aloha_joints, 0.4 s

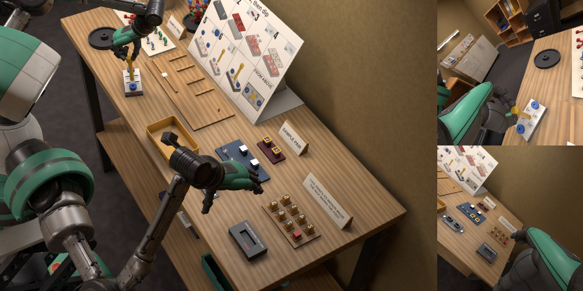R joints -47 77 106 112 95 -99 10, 365 -472 262, 0 0 -100, 100 0 0, 96, tips 15 -12 123, 21 106 124, 4 106 125, -13 107 122, -28 104 102. L joints 137 23 -129 78 119 -113 167, 520 217 123, 0 1 -100, 62 -78 -1, 14, tips 15 -33 124, 24 -63 125, 6 -61 125, -10 -40 66, -21 -39 59. Torso joints 179. Base. Camera -128 -1064 1292, 41 52 -75, 79 -61 1
[2.385, 0.395, -2.249, 1.357, 2.075, -1.980, 2.921, 0.14, 0.015, -0.033, 0.124, 0.024, -0.063, 0.125, 0.006, -0.061, 0.125, -0.010, -0.040, 0.066, -0.021, -0.039, 0.059, -0.826, 1.350, 1.857, 1.951, 1.660, -1.727, 0.170, 1.00, 0.015, -0.012, 0.123, 0.021, 0.106, 0.124, 0.004, 0.106, 0.125, -0.013, 0.107, 0.122, -0.028, 0.104, 0.102, 0.179, 0.000, 0.000, 0.000]

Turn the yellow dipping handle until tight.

[2.377, 0.396, -2.251, 1.362, 2.073, -1.973, 2.923, 0.00, 0.016, -0.043, 0.121, 0.023, -0.056, 0.124, 0.006, -0.057, 0.124, -0.010, -0.040, 0.062, -0.021, -0.039, 0.056, -0.826, 1.351, 1.857, 1.951, 1.660, -1.728, 0.171, 1.00, 0.015, -0.012, 0.123, 0.021, 0.106, 0.124, 0.004, 0.106, 0.125, -0.013, 0.107, 0.122, -0.028, 0.104, 0.102, 0.179, 0.000, 0.000, 0.000]
